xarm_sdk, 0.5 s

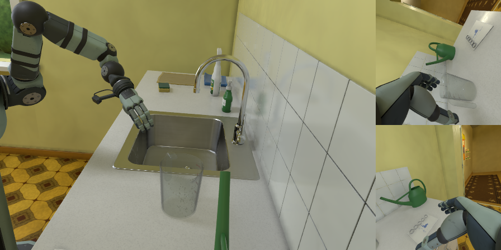R 464 -67 1219, 45 74 -50, 85 -53 -3, 81, tips 13 -10 103, 18 89 104, 3 90 105, -11 90 102. L 501 390 1106, 43 24 -87, -87 35 -34, 72, tips 13 3 104, 18 -82 106, 3 -82 106, -10 -82 102. Camera 1163 -70 1487, -65 64 -42, 68 73 7
right.set_servo_cartesian([464.4, -67.3, 1218.6, -176.4, -60.0, 54.8])
right.set_gripper_position(850)
right.move_thumb(12.5, -10.3, 103.3)
right.move_index(17.8, 89.0, 104.3)
right.move_middle(3.3, 89.6, 105.3)
right.move_ring(-10.6, 89.9, 102.2)
left.set_servo_cartesian([500.9, 390.3, 1105.7, -158.8, 21.4, -103.9])
left.set_gripper_position(757)
left.move_thumb(12.7, 2.7, 104.3)
left.move_index(17.7, -81.7, 105.5)
left.move_middle(3.5, -81.7, 105.5)
left.move_ring(-10.1, -82.4, 101.8)

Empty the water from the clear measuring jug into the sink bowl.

right.set_servo_cartesian([465.0, -66.9, 1218.3, -176.5, -60.0, 54.9])
left.set_servo_cartesian([467.3, 377.5, 1108.0, -155.2, 23.3, -102.8])
left.move_thumb(12.6, 2.6, 104.3)
left.move_index(17.6, -82.3, 105.4)
left.move_middle(3.5, -82.1, 105.5)
left.move_ring(-10.2, -82.2, 101.8)
